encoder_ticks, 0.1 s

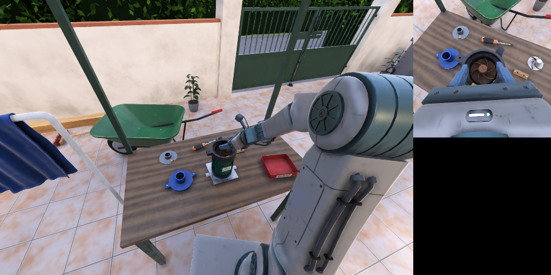R joints 11 13 12 126 72 34 64, 531 125 245, 40 57 -71, 83 -56 1, 66. Torso joints 473. Base. Head 7 42. Camera 7 160 751, 73 9 -67, 12 -99 0
2174,2200,2183,3481,2867,2439,2774,66,473,0,0,2048,2125,2529

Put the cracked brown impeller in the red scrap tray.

2171,2232,2194,3484,2912,2414,2725,66,473,0,0,2048,2124,2529
